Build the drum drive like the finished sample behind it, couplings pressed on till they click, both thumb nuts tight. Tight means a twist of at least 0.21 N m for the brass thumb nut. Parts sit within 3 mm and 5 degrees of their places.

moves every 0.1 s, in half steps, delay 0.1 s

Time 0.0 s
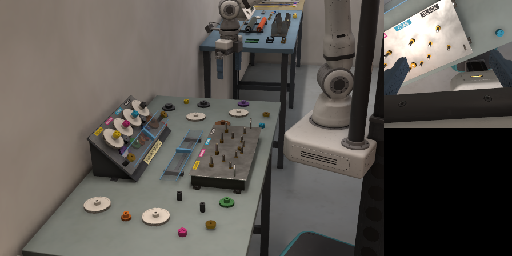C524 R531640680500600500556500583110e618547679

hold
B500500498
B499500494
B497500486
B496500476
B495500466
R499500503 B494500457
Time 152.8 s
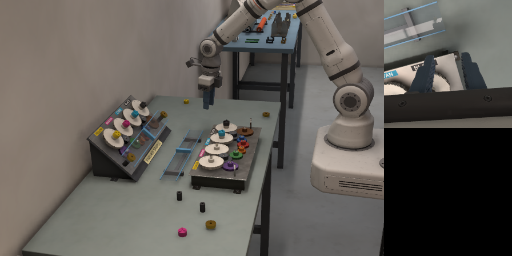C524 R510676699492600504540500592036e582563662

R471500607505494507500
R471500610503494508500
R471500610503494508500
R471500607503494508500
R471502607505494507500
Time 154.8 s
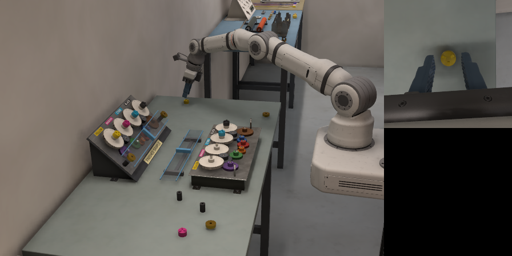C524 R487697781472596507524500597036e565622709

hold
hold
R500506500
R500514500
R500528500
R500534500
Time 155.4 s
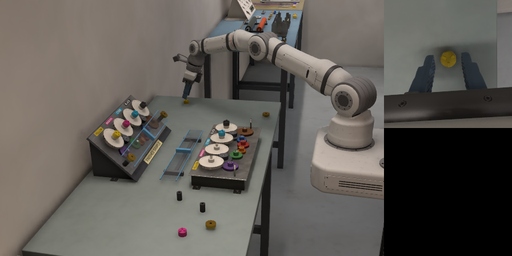C524 R487700781472596507524500597036e565623709

R500530500
R500520500
hold
R500504500
R500500500
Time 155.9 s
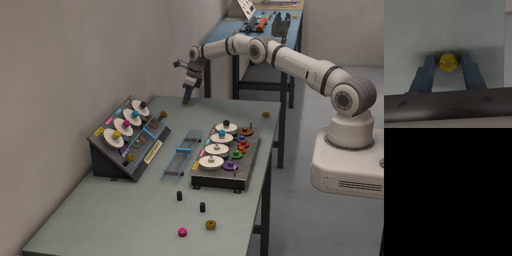C524 R487705781471596507524500597036e564626710

R500500500500500500465
hold
hold
hold
hold
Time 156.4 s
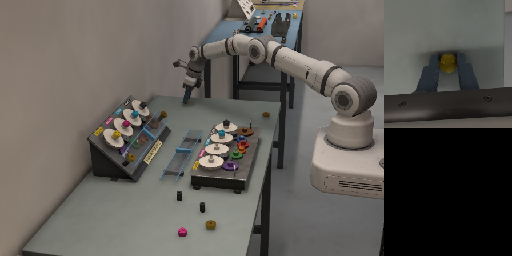C524 R487705781471596507524500597023e564626710

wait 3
R502484499
R502464496500502500500
R503434483500504500500
R504416463500506500500
R509416438500508500500
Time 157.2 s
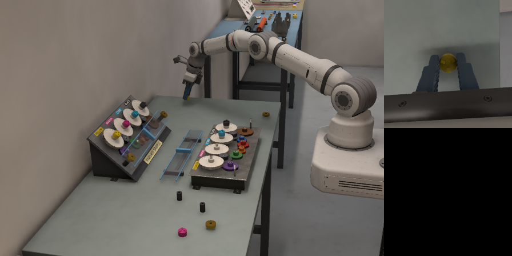C524 R487695779471596508526500597023e566614706

R511428417500508500500
R513446402500506500500
R514460393499506498500
R516472389499508498500
R515480388499508498500
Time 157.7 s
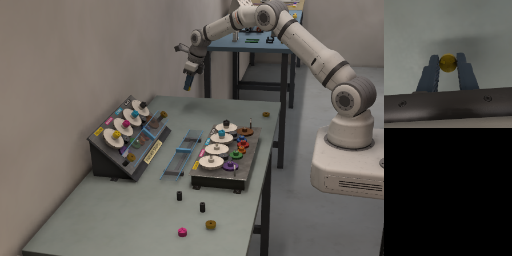C524 R491679752472595511534499594023e571585689

R517488387500508500500
R517494387500510500500
R516496385497510499500
R514498386497510499500
R515500388499510498500
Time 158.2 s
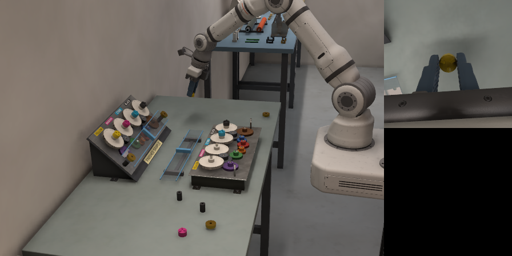C524 R495677725473595512541500591023e576569672

R517500387499508498500
R516500385500508500500
R515500388500510500500
R515500388500510500500
R514500386497510499500
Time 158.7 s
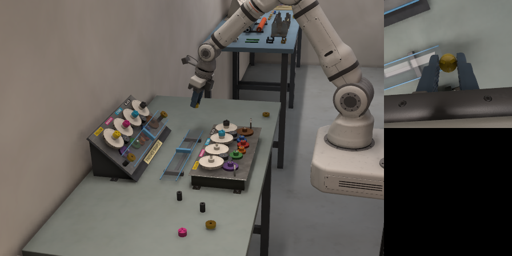C524 R499677694474595515549499587023e581561656

R514498386497510499500
R515498388500510500500
R515500388500510500500
R514500386500510500500
R514500386499510498500
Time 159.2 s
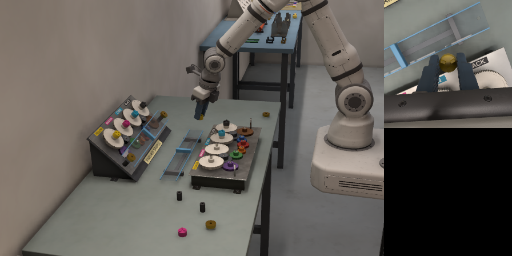C524 R503677664475595517557499583023e586557642

R517502387497508499500
R515502388498508501500
R515502388500508500500
R514504386500508500500
R514506386497508499500
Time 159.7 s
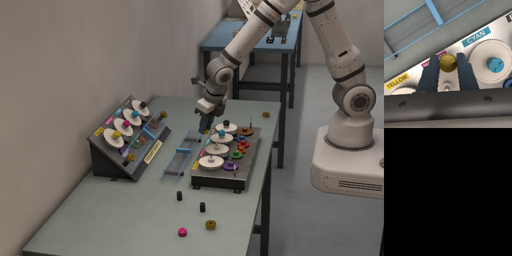C524 R508677634477595520563499578023e587556630

R515508391497508499500
R513512402500506500500
R507518429500506500500
R504520461
R503512486497502499500
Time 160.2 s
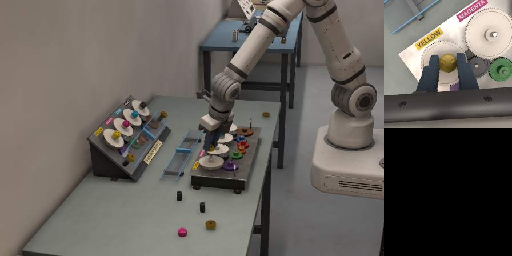C524 R511681610478595521568499574023e585558620

hold
hold
hold
R500502500
R500504500
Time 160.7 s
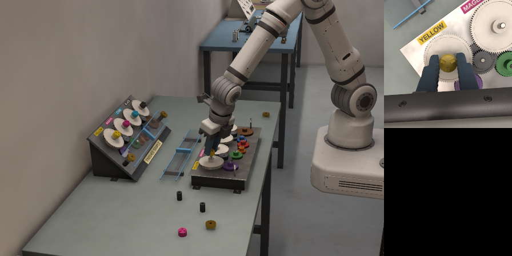C524 R511682609478596520568500573023e585559620

R500508500
R500508500
R500506500
hold
hold
R498510501
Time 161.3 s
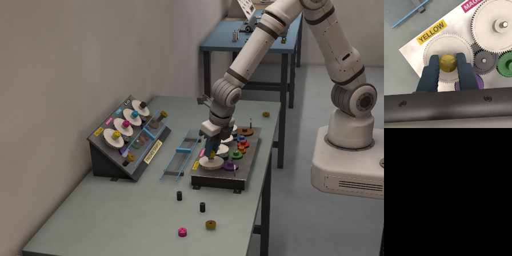C524 R511683608478596520568500573023e584559620

R498516501
R499522503
R499526503
R499532503
R499534506
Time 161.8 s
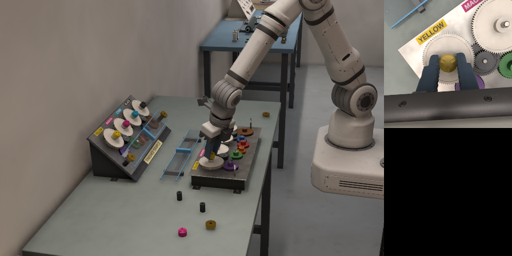C524 R511685608478595520568500574023e582560619

R499530506
hold
hold
R498524504
R499516503
R499506503
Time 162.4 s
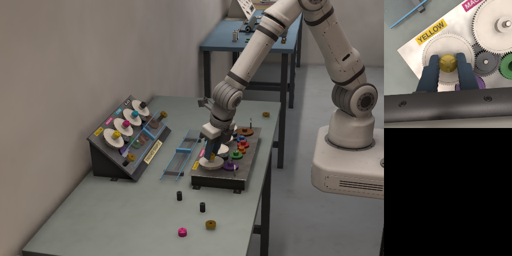C524 R511685608477595520568501574023e583560619

R499498503
R499496503
hold
hold
R500500500
hold
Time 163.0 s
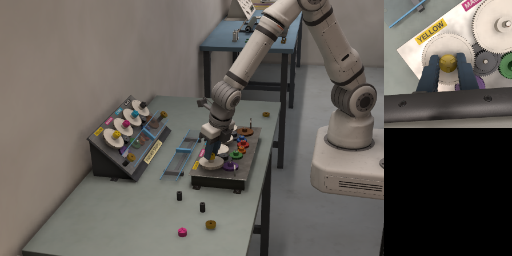C524 R511685608479596520568500574023e583560619

hold
hold
R501500502500500500510
R501500502500500500508
hold
hold
